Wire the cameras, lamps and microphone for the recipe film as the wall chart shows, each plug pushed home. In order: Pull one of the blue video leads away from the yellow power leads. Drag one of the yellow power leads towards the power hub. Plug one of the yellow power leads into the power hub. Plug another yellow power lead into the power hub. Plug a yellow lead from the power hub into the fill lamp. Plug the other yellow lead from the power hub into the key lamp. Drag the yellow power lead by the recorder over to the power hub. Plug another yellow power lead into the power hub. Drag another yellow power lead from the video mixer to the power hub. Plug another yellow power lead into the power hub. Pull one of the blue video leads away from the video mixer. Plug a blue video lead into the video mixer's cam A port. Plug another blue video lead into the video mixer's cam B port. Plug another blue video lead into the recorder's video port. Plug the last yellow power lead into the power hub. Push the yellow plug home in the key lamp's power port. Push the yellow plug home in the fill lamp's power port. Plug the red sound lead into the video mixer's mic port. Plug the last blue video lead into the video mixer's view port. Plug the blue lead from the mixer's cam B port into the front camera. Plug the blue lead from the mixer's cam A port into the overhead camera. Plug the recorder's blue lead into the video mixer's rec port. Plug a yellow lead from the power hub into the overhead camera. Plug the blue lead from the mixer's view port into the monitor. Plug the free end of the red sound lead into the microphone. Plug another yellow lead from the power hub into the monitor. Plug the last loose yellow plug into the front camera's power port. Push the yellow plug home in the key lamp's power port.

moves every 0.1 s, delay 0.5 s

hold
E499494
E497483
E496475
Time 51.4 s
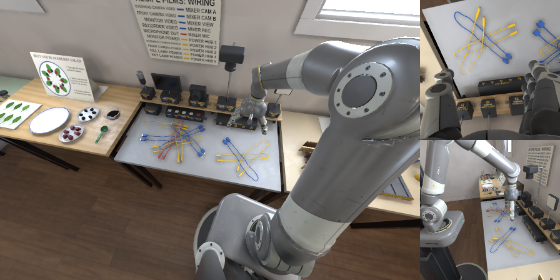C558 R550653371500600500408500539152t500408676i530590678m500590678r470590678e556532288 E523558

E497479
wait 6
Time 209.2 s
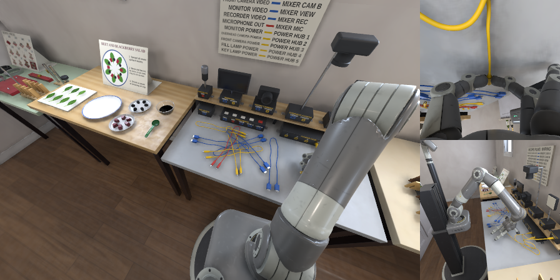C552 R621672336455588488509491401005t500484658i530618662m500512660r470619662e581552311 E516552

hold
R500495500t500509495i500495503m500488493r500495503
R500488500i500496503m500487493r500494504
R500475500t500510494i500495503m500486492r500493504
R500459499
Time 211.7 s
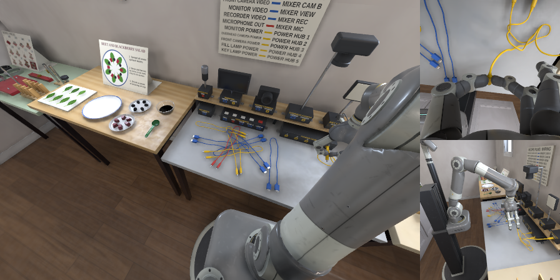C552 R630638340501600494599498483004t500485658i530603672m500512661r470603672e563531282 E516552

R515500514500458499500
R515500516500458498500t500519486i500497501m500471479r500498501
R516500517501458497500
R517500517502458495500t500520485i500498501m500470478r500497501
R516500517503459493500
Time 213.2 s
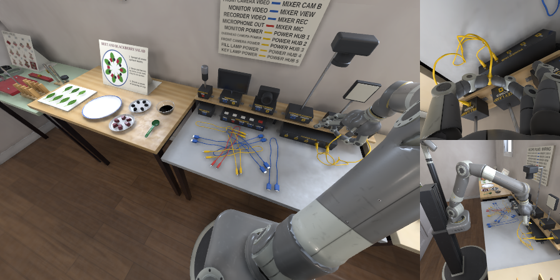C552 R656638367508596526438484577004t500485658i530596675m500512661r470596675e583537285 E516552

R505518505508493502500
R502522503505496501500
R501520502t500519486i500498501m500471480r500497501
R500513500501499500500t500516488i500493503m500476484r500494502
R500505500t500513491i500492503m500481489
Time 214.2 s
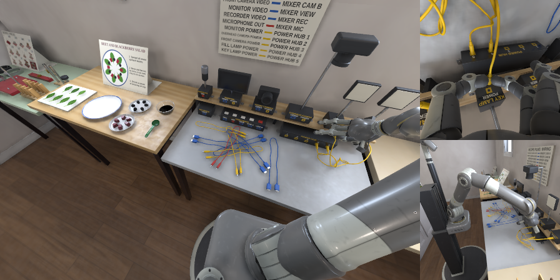C552 R663648375488585551412468534004t500485658i530591677m500512661r470592678e604548280 E516552

R503498507499499500500i500502499r500502499
R504497510498499501500
R505497511498499501500
R505497511
R504499509
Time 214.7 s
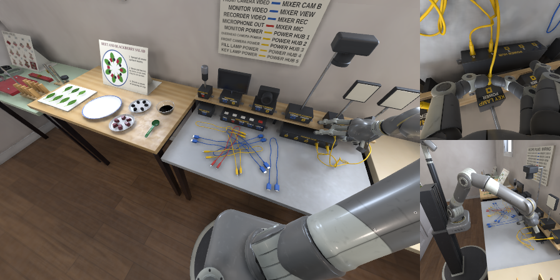C552 R663648375488585551412468534004t500485658i530592677m500512661r470592677e604548280 E516552

R502500506
R500501504
R500502504
R501502504
R501501505
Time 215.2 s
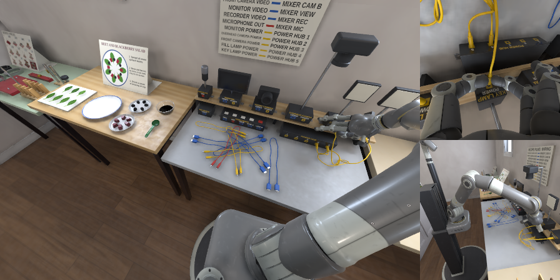C552 R666647381486586549411467533004t500485658i530594676m500512661r470594677e607552284 E516552

R502500506t500513492i500501500m500480488r500501500
R502499506t500515490m500477485
R502499507t500516489m500474482
R501500508t500518487m500470478
R501500507t500519486m500468475
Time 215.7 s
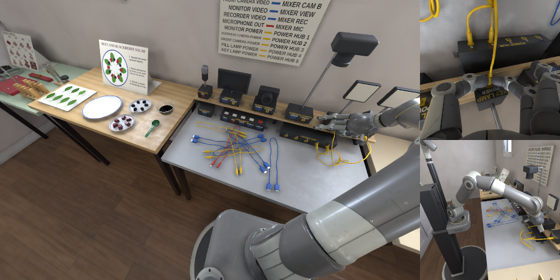C552 R666647383486586549411467533004t500485657i530594676m500512662r470594677e608553286 E516552

Rt500520486m500466473
hold
Rm500466472
hold
hold
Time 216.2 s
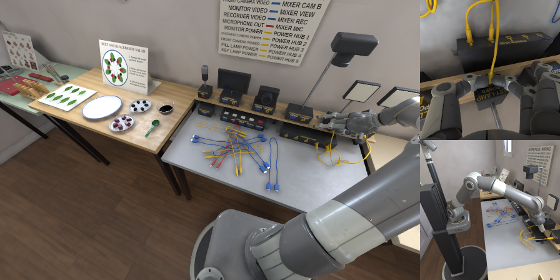C552 R666647385486586549412467533003t500486656i530595676m500513662r470595677e608555288 E516552

R500499502
R500499501t500510494m500480488
R500500501500499500500t500500499m500499500
Rt500498500m500501500
Rt500497500m500503500
Rt500496500m500505500
Rt500496500m500505500
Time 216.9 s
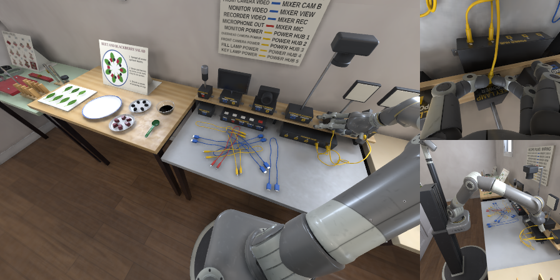C552 R666647385487586549411467533003t500486656i530595676m500513662r470595677e608554287 E516552

Rt500498500i500505497m500504499r500505497
Rt500499501i500516491m500501499r500517491
R499501498i500520488m500499498r500519489
R497503495i500520488r500519488
R496504493i500515489r500513490
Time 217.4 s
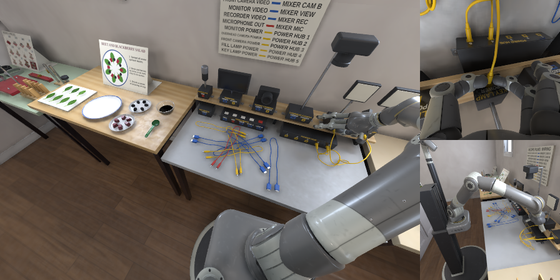C552 R666647385486586549411467532009t500483656i530595676m500516662r470595677e608555287 E516552

R495505492i500510492r500511491
R496504494
Ri500505496r500505496
hold
R500500500
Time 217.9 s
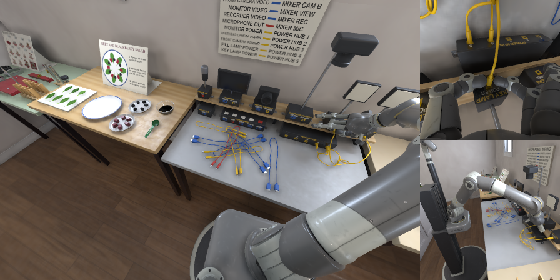C552 R666648383486586549411467532013t500481657i530617664m500517661r470615665e608554286 E516552

Ri500504496
hold
R499499501
Rt500504501i500503497m500494500
hold
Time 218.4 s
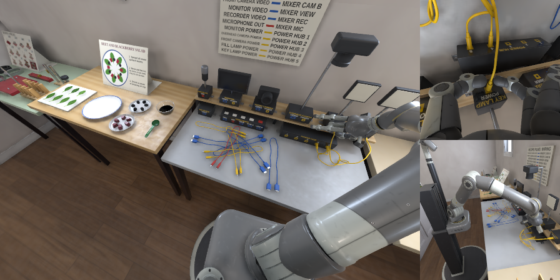C552 R664650381486586549411467532012t500481657i530622660m500517660r470625657e607553285 E516552

Rt500504501
Rt500504500m500494500
Rt500502497i500503497m500494496r500499501
Rt500510493i500499500m500482489r500496503
Rt500517488i500496503m500473480r500493506
Rt500519488i500494505m500471478r500492506
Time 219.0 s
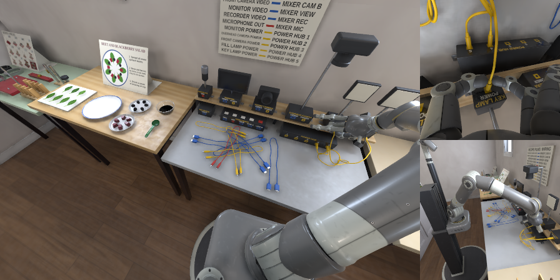C552 R664649382486586549411467532006t500484658i530621660m500513661r470625657e607553285 E516552

Ri500495504m500471479r500492506
Ri500496503r500492506
Rt500519488i500496502m500469477r500492505
Ri500497502r500492505
Ri500498501r500492505
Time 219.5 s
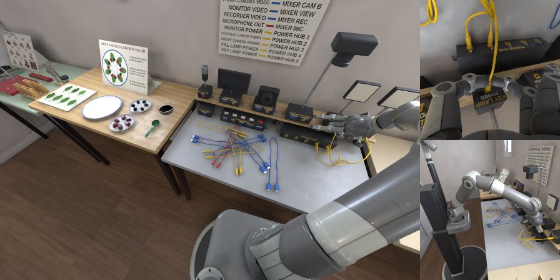C552 R664649382486586549411467533000t500486656i530615665m500509659r470620661e607553285 E516552

Ri500495503r500492505
R500499501i500495503r500492505
R501499503i500495503r500492504
R502499505
R503498507i500497501
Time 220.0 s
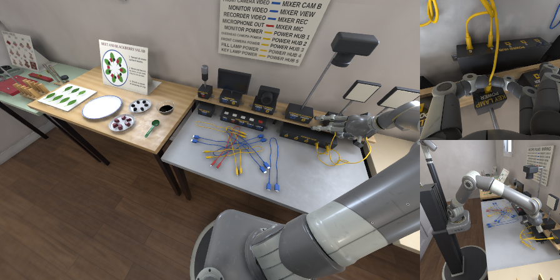C552 R664649382486586549411467533000t500487656i530609670m500509659r470608669e607553285 E516552

R503498509i500498501r500497501
R502499511t500519488i500498501
R502500513i500496502
R502500515
R501500516
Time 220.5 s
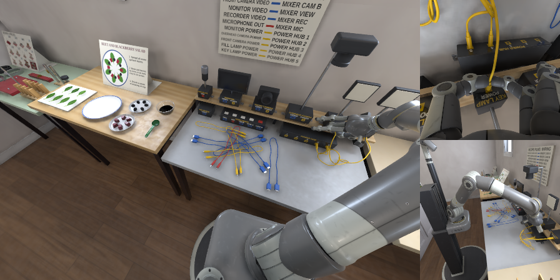C552 R665649382486586548411467533000t500487656i530603673m500509659r470597675e608553286 E516552

R501500516
Ri500498501
hold
hold
R501501514
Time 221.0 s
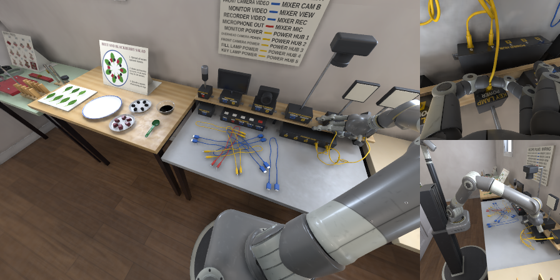C552 R665649383486586549412467533000t500487655i530598675m500509658r470595676e608554287 E516552

R500501511
R500501507
R499500502
R499500500
R499500499
hold
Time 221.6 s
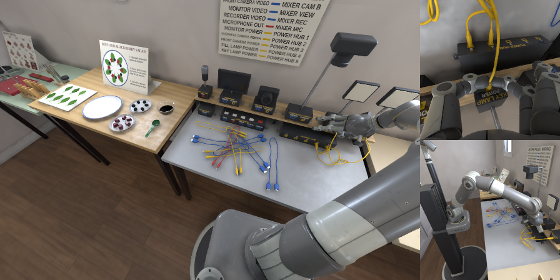C552 R665649383487586549412467533000t500487655i530597676m500509658r470595676e608553287 E516552

R499500499
R500500499500500500500
R500499499
R499499500
R500499502
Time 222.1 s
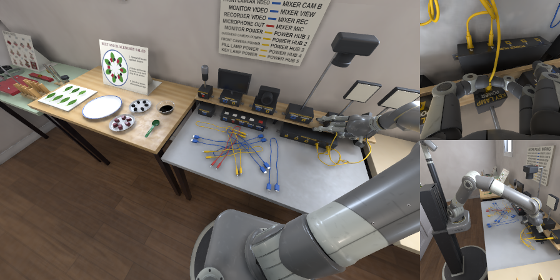C552 R665649381486586549411467533000t500487656i530597676m500509659r470595676e607553284 E516552

R501499504
R502500505
R502500506
R501500504
R500500501
